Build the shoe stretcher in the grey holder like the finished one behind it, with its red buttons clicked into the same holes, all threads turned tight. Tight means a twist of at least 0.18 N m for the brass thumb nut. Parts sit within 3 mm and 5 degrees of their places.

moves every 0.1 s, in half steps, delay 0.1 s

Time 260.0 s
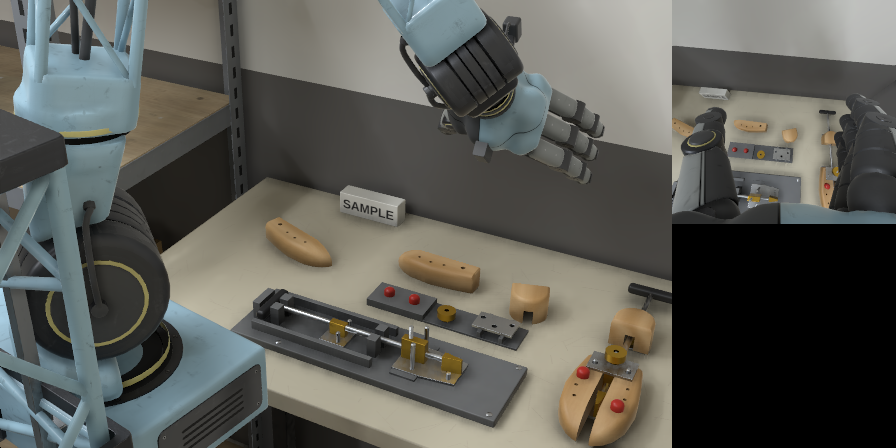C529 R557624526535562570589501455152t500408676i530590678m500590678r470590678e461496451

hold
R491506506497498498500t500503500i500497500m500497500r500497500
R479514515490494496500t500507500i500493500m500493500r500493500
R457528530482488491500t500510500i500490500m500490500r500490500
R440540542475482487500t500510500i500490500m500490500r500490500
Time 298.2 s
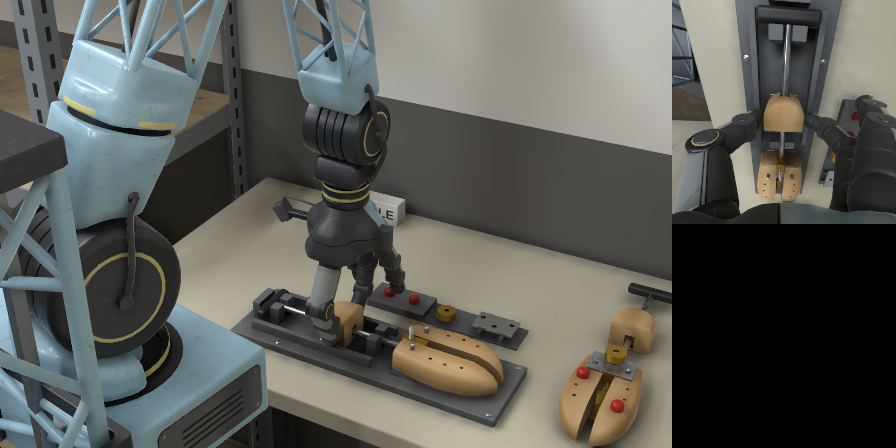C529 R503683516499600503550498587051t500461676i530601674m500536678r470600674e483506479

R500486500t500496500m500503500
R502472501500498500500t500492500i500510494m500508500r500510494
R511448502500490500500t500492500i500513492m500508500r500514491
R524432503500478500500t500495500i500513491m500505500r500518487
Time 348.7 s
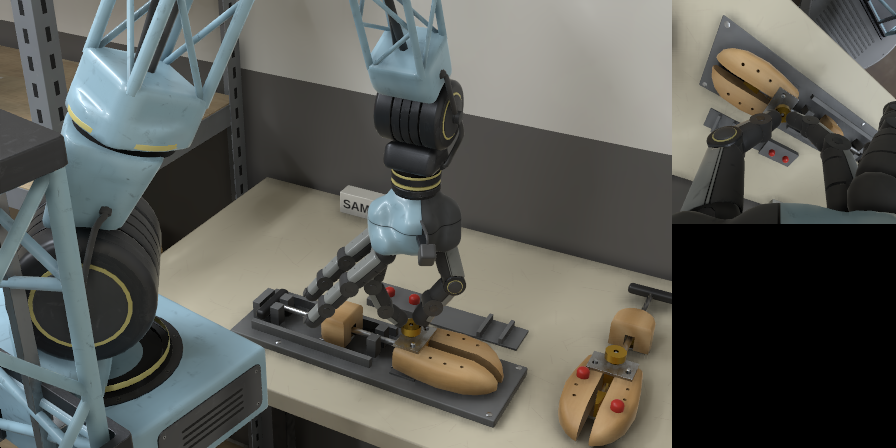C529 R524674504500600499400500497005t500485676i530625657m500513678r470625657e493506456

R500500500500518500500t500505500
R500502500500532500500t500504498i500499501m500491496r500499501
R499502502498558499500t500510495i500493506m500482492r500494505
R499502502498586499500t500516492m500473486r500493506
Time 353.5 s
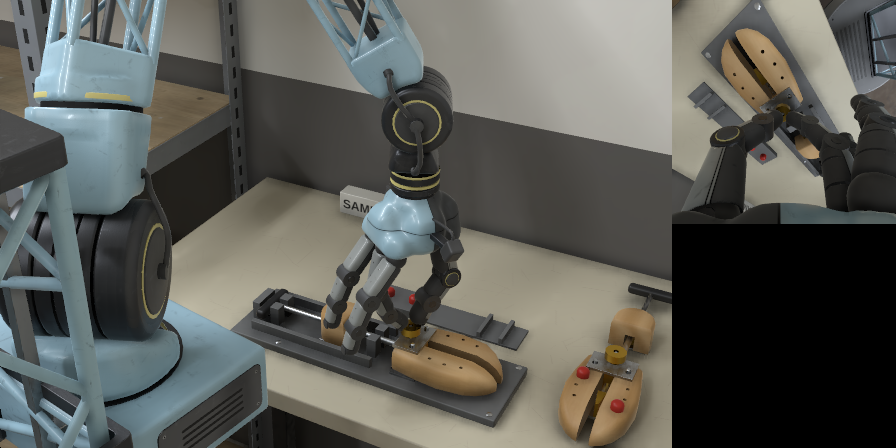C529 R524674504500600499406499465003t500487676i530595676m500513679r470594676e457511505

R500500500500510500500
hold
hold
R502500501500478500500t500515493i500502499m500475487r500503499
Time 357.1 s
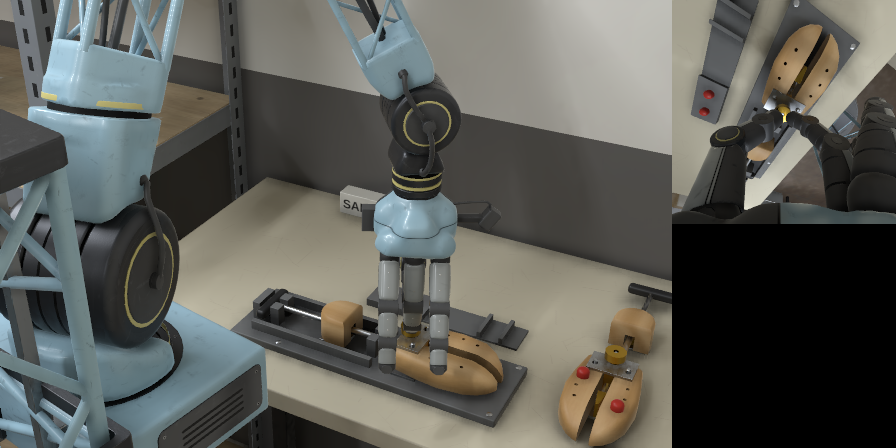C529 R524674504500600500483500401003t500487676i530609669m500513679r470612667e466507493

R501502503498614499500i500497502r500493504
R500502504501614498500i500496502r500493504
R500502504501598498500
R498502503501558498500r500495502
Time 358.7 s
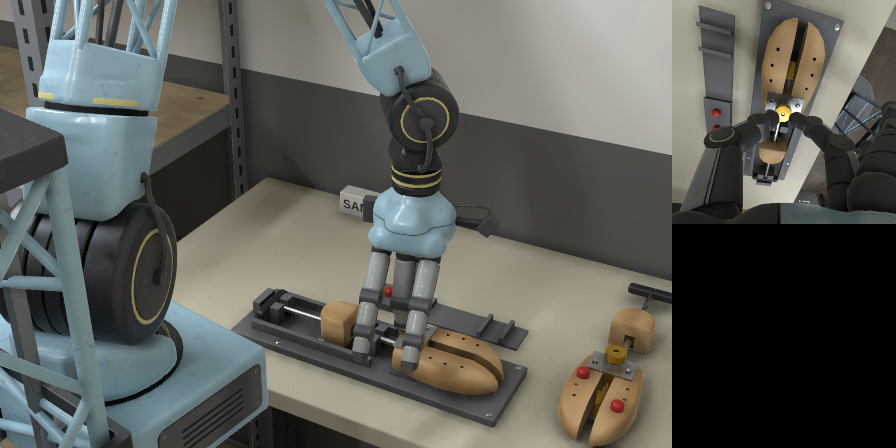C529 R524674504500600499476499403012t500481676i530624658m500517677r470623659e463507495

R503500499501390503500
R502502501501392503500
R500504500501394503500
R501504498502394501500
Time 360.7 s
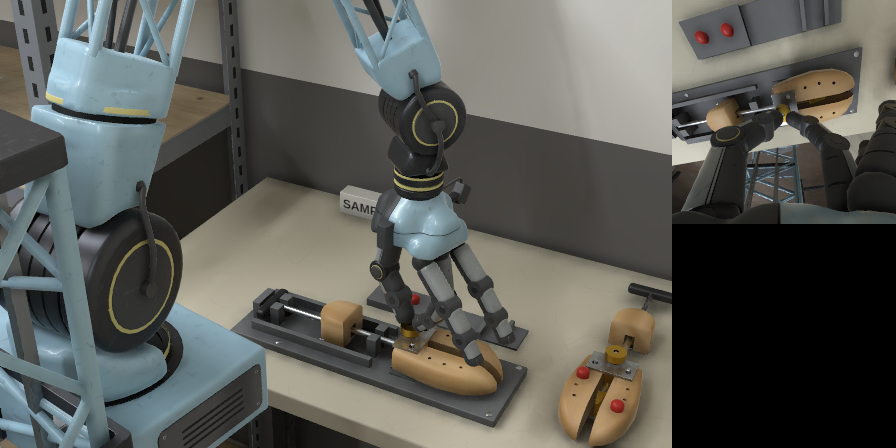C529 R525674504500600500564500423003t500487676i530620661m500513679r470619661e472505485

R499500502499610497500i500492506r500492506
R497500501501610498500i500492505r500492505
R499500502499612497500i500492505r500492505
R497500501499612497500i500492505r500492505
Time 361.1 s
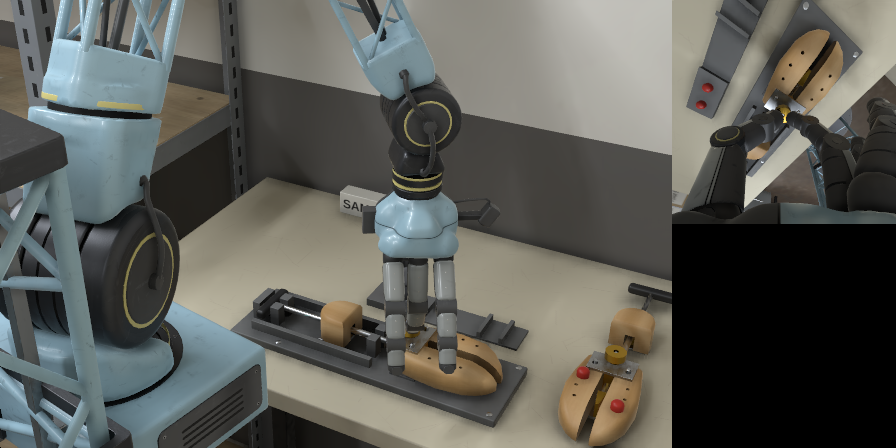C529 R524674504500600500493500400003t500487676i530610668m500513679r470609668e467506492

R499500502499614497500i500492505r500492505
R499502502501614498500i500492505r500492505
R500500504501614498500i500491504r500493504e472518544
R500500504500596500500
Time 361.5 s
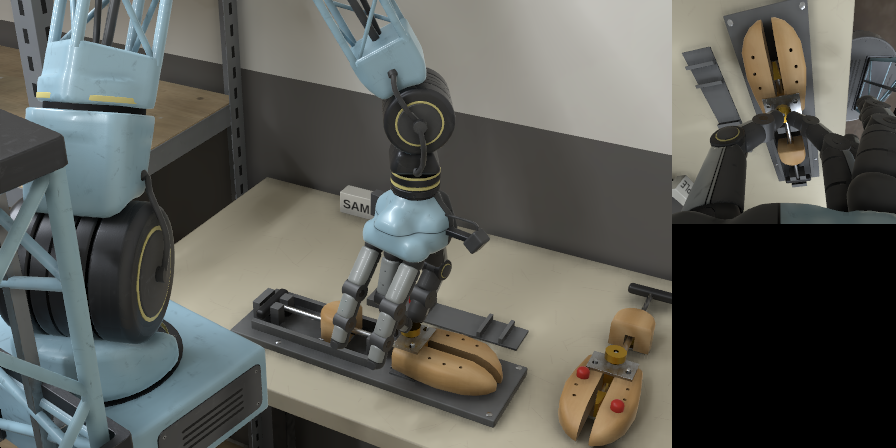C529 R524675504500600500424500435003t500487676i530601674m500514679r470600674e461509500

R501500503500556500500
R500500500500520500500
R500500500
hold
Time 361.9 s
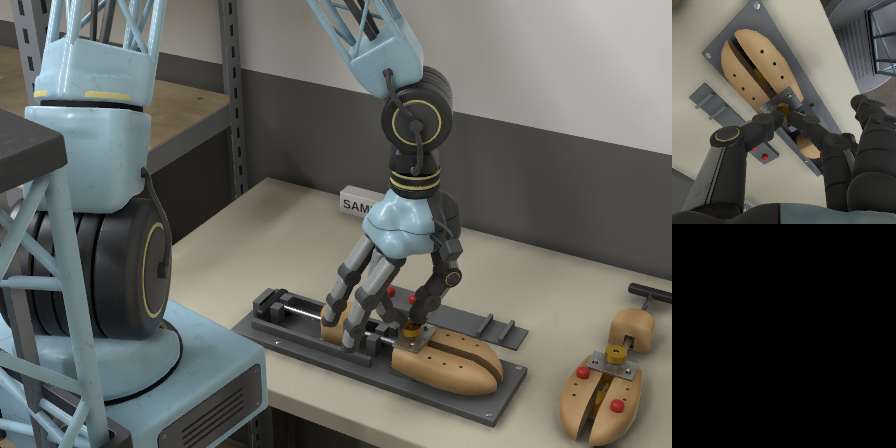C529 R524675504500600500407500464003t500487676i530595675m500514679r470597676e457511506

R501500498500502500500
R500500500500514500500
R500500500500528500500
R500500500500524500500
R500500500500512500500
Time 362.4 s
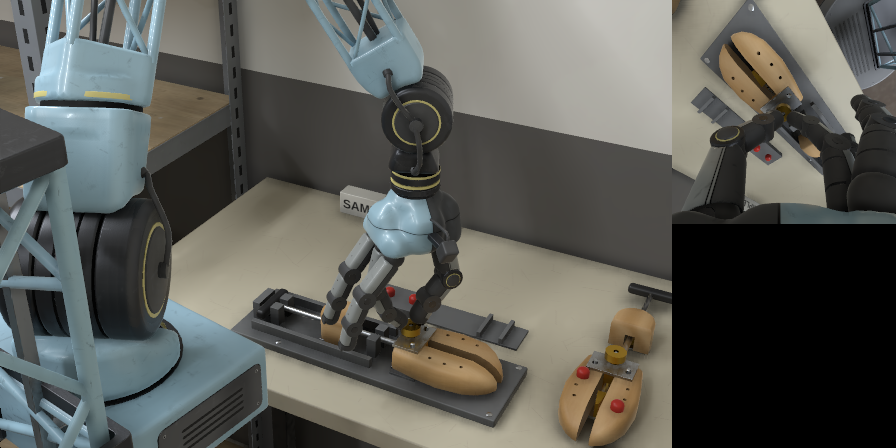C529 R524675504500600500404500473003t500488676i530595675m500514679r470597676e457512507

hold
hold
R501500498500478500500t500515493i500501500m500474487r500501499
R501500498500452500500t500508496i500510495m500483492r500510494
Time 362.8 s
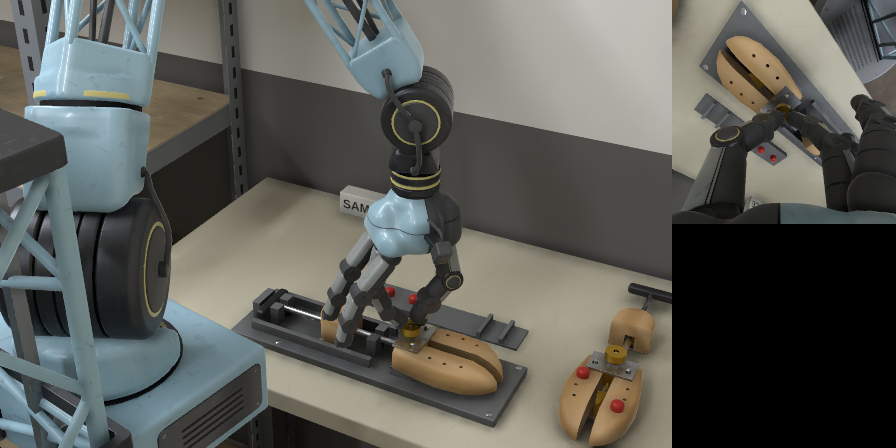C529 R524675504500600500403500478003t500488676i530595675m500513679r470597676e456512507

R501498498500420500500t500499499i500519490m500496497r500517490
R501494498500398500500t500494500i500523486m500503499r500516490
R502494497500388500500t500494500i500519487r500516489
R502496497499390502500i500512490m500504500r500513489
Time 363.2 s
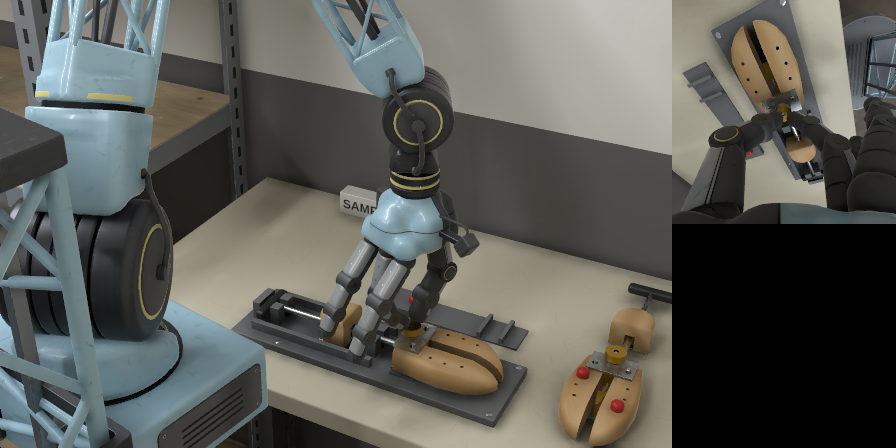C529 R524674504500600499418500442004t500487675i530609669m500514679r470609669e460509501

R501500498499390502500m500502500
R502500501501392503500t500499500
R503500499501392503500r500505496
R503502499501392503500r500505496
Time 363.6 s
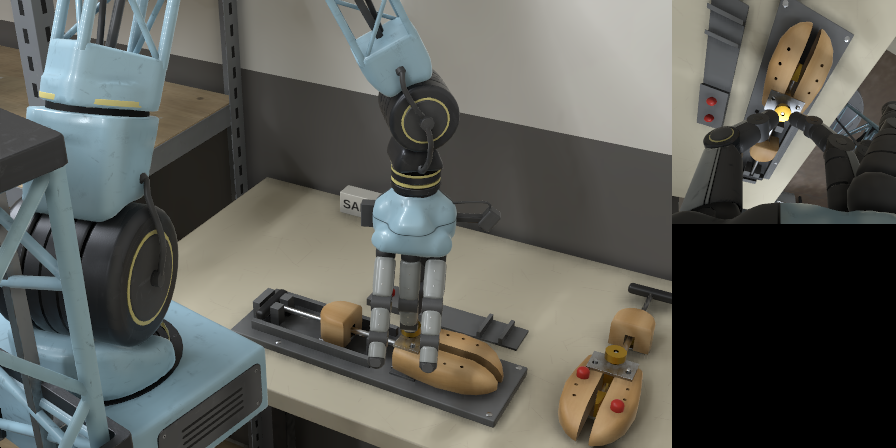C529 R524674504500600499492499400013t500481676i530624657m500517678r470620661e466506492

R500504500499390502500
R500504500501392503500
R502502501502392501500
R502502501502418501500
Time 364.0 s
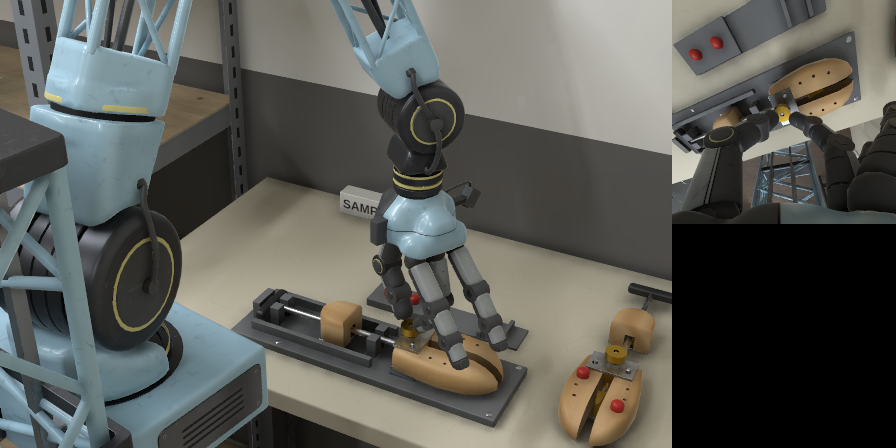C529 R525674504500600499564499423013t500481676i530624657m500517678r470624657e471505486

R500500500500460500500
R500500500500490500500
hold
hold
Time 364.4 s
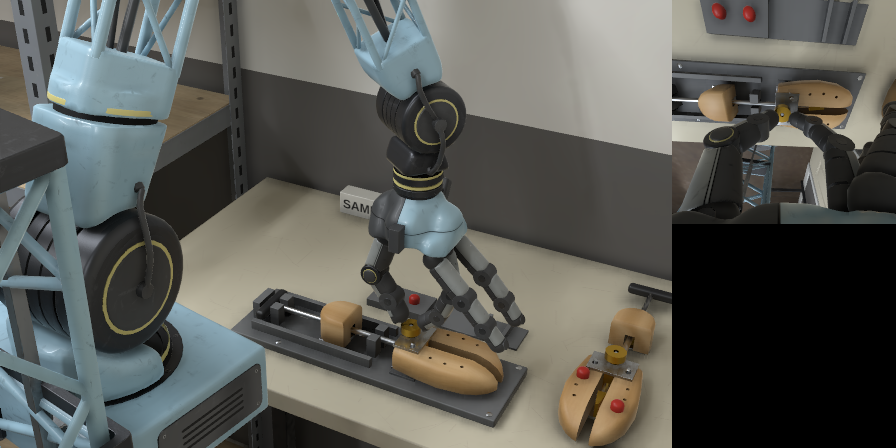C529 R525674504500600499587499451013t500481676i530624657m500517678r470625657e473504483

R500500500500504500500t500502500m500498500
Rt500504500m500495500
R498500499500504500500t500504500
R498500499500504500500t500504500m500495500
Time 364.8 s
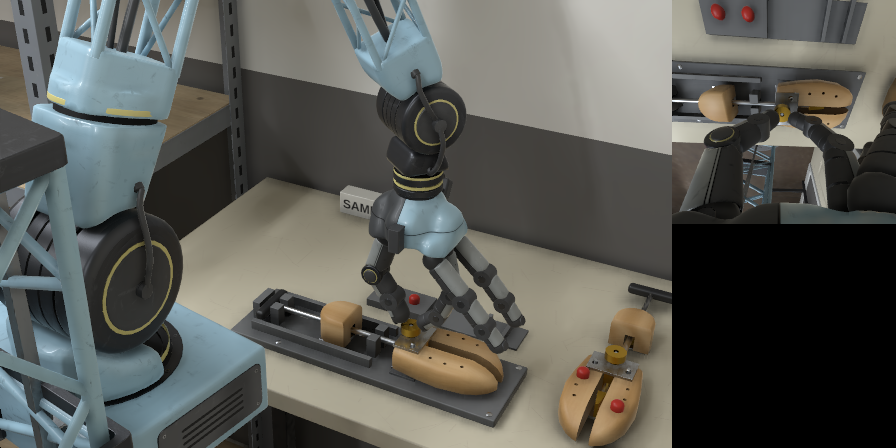C529 R525674504500600499587499450011t500482676i530624657m500516678r470625657e473504483

R500500500500506500500t500504500m500495500
R500500500500508500500t500504500m500500499
R500500500500520500500t500504500m500501499
R500500500500536500500t500505498i500498502m500490496r500499501
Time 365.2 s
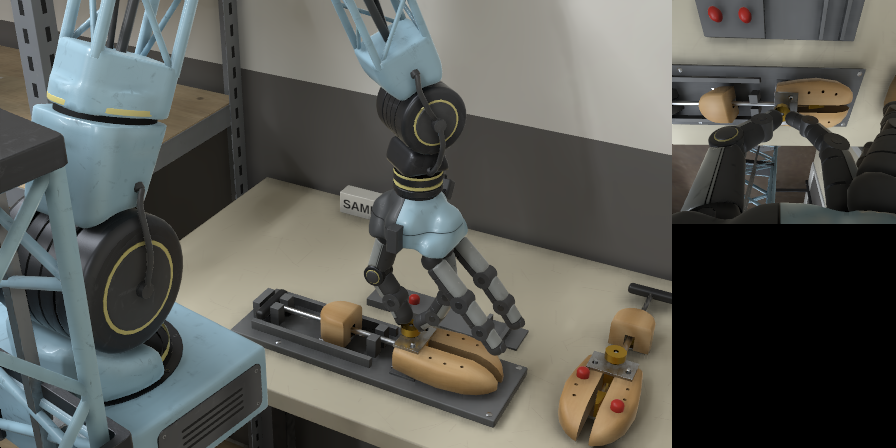C529 R525674504500600499585499448003t500486676i530624657m500512679r470625657e473504483

R500500500500566500500t500511495i500495505m500480492r500495504
R500500500500590500500t500516492i500493506m500472487r500492507
R498502499499604497500i500492506
R497502501499608497500i500492506r500492506
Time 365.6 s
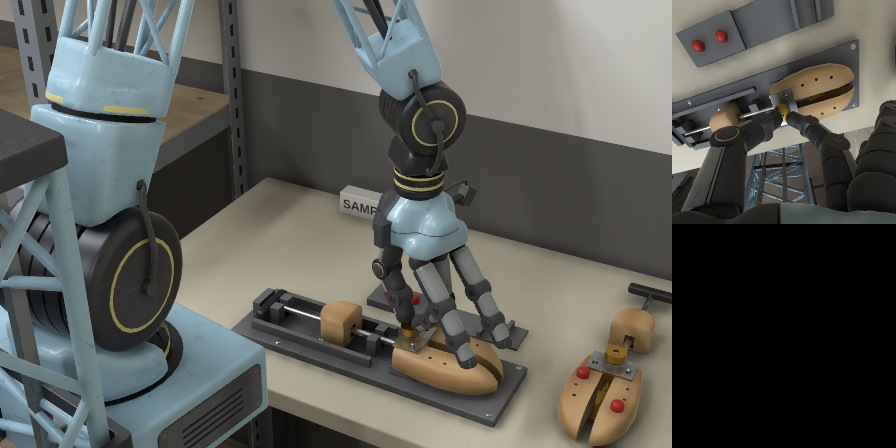C529 R525674504500600500556500417003t500486676i530621660m500513679r470620661e471505486

R497502501499610497500i500492506r500492506
R497500501501612498500i500492505r500492506
R496500502501612498500i500492505r500492505
R492502502500614500500i500492505r500495503
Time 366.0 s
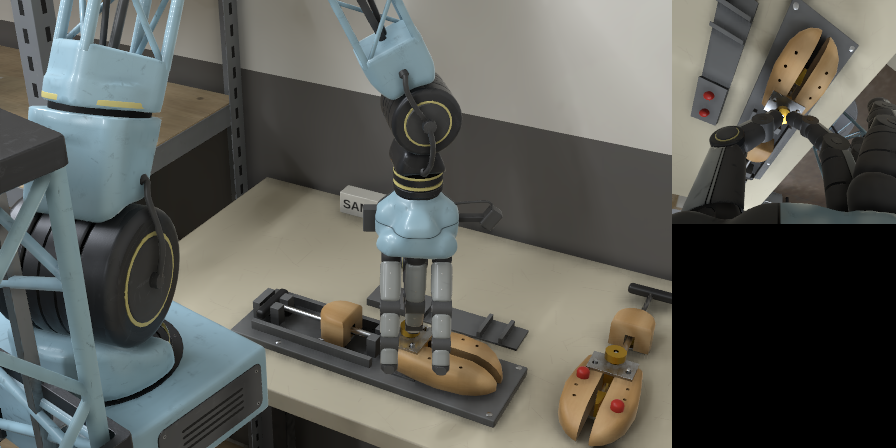C529 R525674503501600500484500401003t500487676i530611668m500513679r470612668e466507493

R489502507500602500500i500492505
R491502506500574500500i500492505m500472485r500496502
R497502505500548500500i500494503r500495503
R497502505502538501500
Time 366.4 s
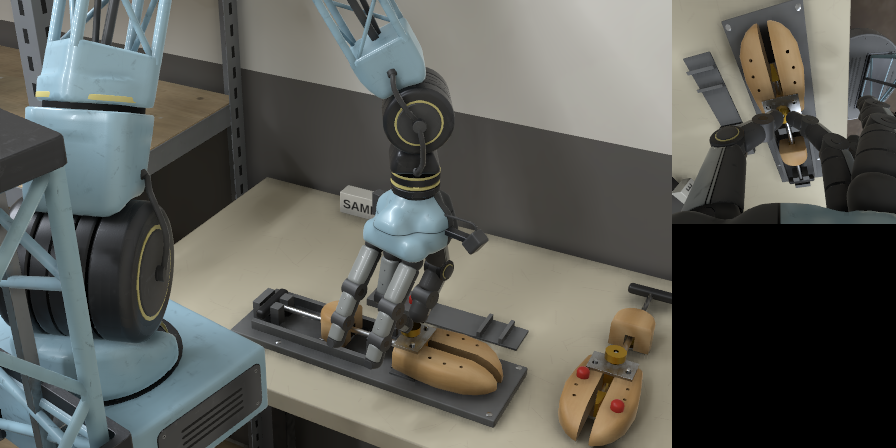C529 R524674503501600499425500434003t500487676i530601674m500513679r470606671e460509501

R499500502500494500500r500496502
R500500500i500497501
hold
Rr500498501
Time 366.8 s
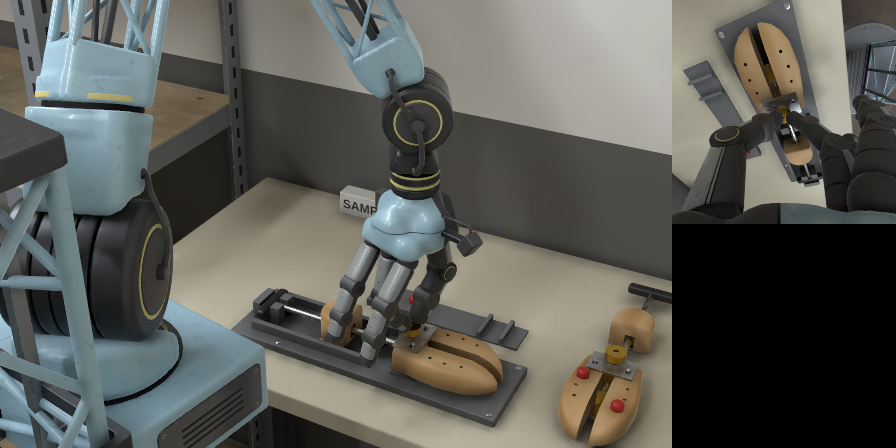C529 R524674503501600499422500437003t500487676i530597675m500513679r470600674e459510502

hold
R500500500500504500500
R499500502500534500500
R499500502501560498500
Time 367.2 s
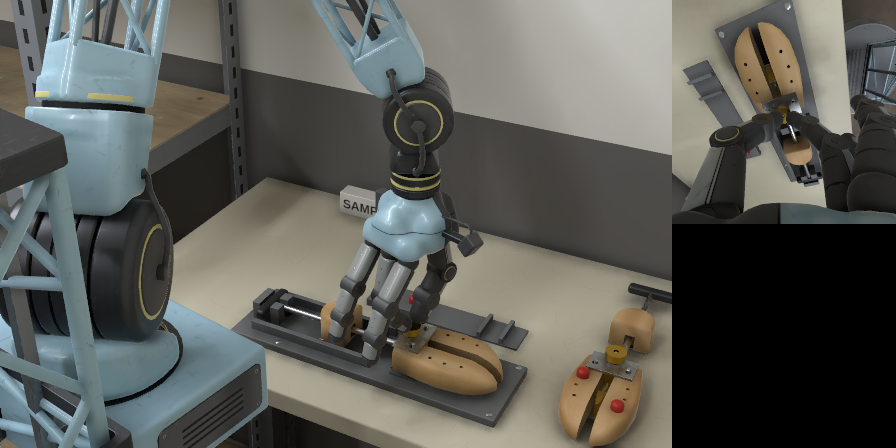C529 R524674503501600499420500439003t500487676i530595676m500513679r470598675e459510502

R499500502501552498500
hold
hold
R502500501
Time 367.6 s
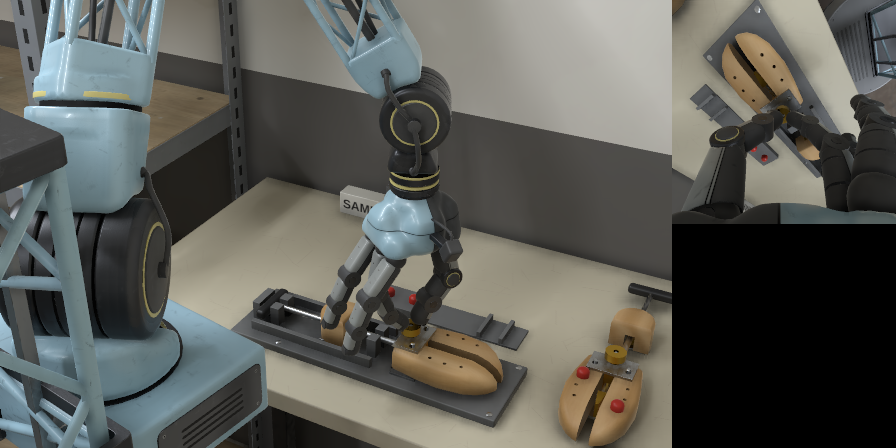C529 R524674503501600499407500464003t500487676i530595676m500513679r470598675e457511506

hold
R502500501500510500500
R502500501500526500500
R502500501501530498500
hold
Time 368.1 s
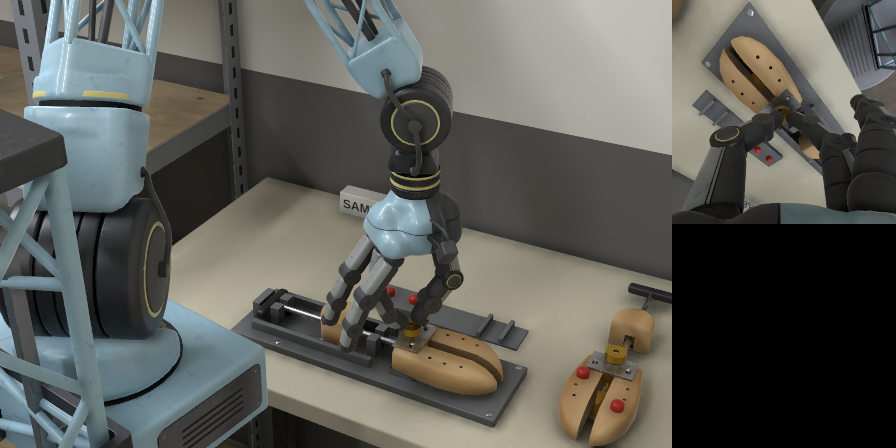C529 R524674503500600499404500471003t500487676i530595676m500513679r470598675e456512507

hold
R501500503500500500500
hold
hold
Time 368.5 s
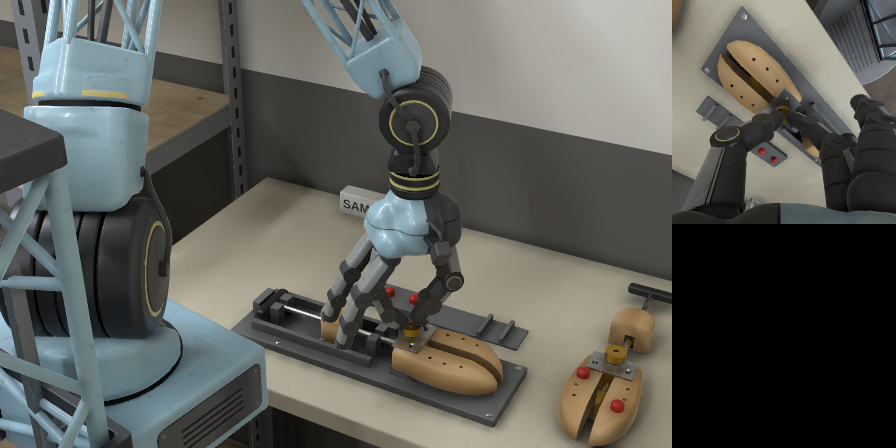C529 R524674503501600499402500478002t500487676i530595676m500513679r470598675e455512508

R502500504502478501500t500515492r500499500
R501500506502450501500t500510495i500507496m500479489r500506497
R501498503501418503500t500501498i500519489m500493495r500516491
R500496500501398503500t500495500i500521488m500502498r500516490
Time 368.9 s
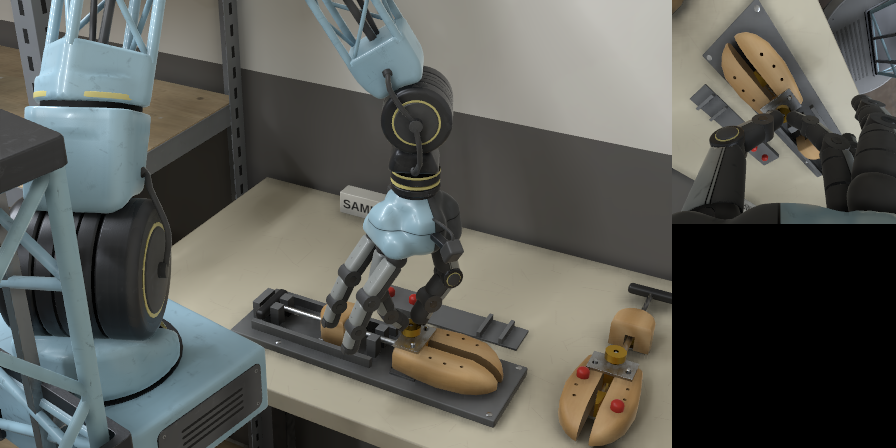C529 R524674504500600499409500458003t500487676i530598674m500514679r470601674e457512506

R503494499502388501500t500494500i500517489m500503499r500514490
R504496498502388501500t500494501i500514489m500504500
R501498498500390500500t500497501r500508494
R501500498499392502500m500501500r500506495
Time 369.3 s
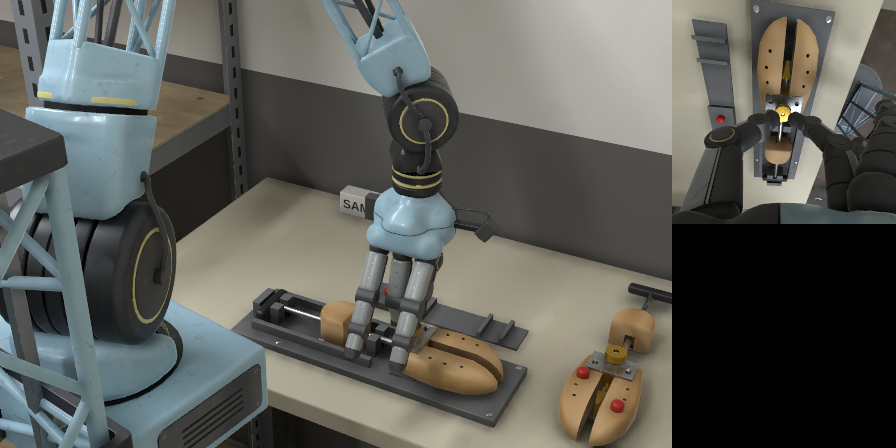C529 R524674504500600500464500407011t500482676i530621660m500516678r470613667e463507496

R501500498499392502500r500506495
R503502499501392503500r500506495
R502504501501392503500r500507494
R500504500502392501500
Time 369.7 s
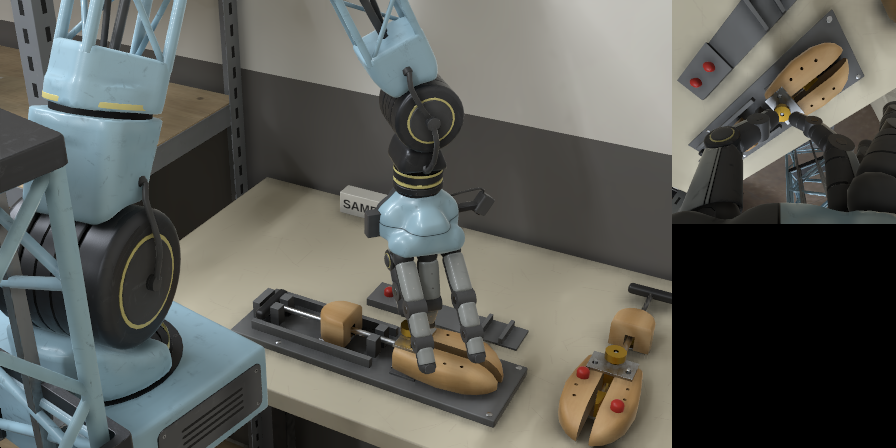C529 R525674504500600499538499408013t500481676i530624657m500517678r470621660e468505489

R499502502502392501500
R500500500502418501500r500502498
R502500501499458502500
hold
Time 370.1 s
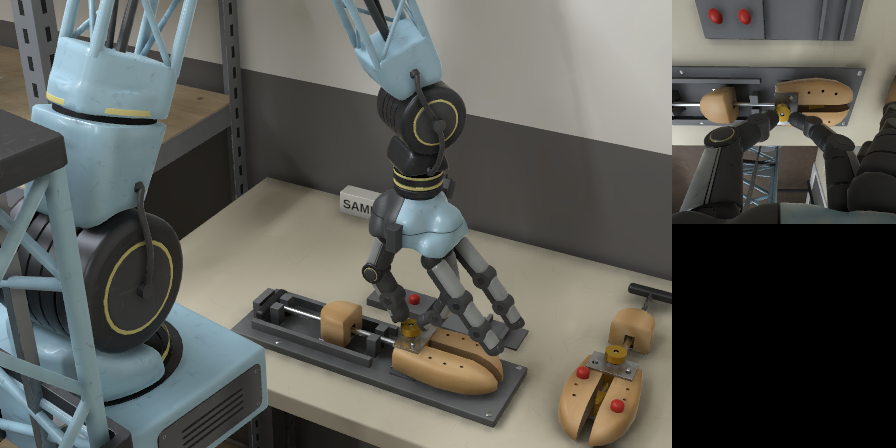C529 R525674504500600500586500450012t500481676i530624657m500517678r470623658e473504483

hold
hold
Rt500503500m500498500r500502498
R498500499500504500500t500506500m500496500
Rm500496500
